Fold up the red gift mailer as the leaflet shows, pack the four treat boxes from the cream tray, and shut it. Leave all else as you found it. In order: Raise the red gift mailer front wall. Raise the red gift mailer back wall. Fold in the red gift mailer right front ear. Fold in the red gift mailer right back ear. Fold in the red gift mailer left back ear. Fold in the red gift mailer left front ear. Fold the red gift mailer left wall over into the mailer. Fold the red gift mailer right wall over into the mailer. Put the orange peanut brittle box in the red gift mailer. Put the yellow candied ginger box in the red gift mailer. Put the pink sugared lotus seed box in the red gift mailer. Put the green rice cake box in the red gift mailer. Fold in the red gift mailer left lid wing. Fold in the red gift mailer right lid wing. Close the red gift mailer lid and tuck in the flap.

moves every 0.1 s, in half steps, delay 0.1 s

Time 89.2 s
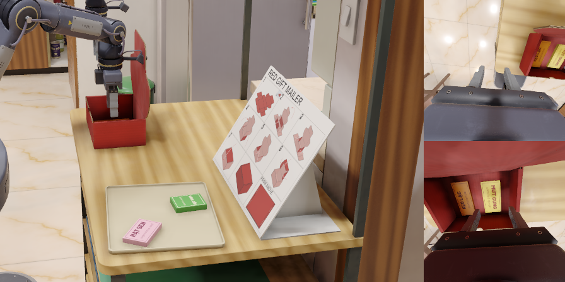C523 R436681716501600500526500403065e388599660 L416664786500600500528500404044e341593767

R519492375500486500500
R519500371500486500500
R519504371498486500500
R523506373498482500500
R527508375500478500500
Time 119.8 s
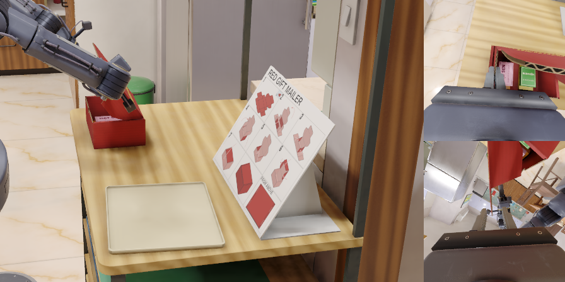C523 R434646701478516596422557473034e383595628 L424673752563576517529497404002e322590764

R486500548
R491500526 L498498500500500500516
R496500510
hold
hold
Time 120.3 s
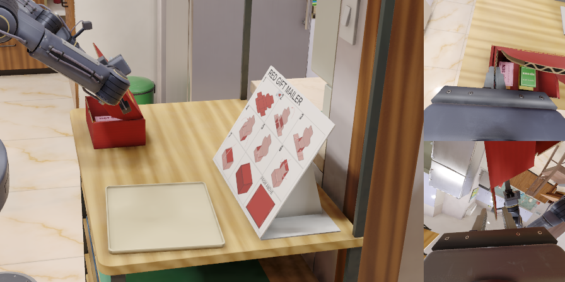C523 R433646710479507598417552479034e385595631 L424673752563576517529498404002e323590764

hold
hold
hold
hold
L470464501500504500500
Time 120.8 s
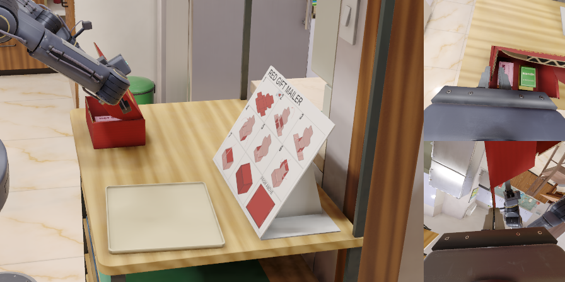C523 R433646710479507598417552479002e385595631 L424673752563576517529497404018e322590764

L444434510504510502512
L437428538508522508500e400530542
L450444566513534514540e419534539
R490506498505500482500 L470442555517546519540e453526530
R480516495512500458500 L489432522519552523540
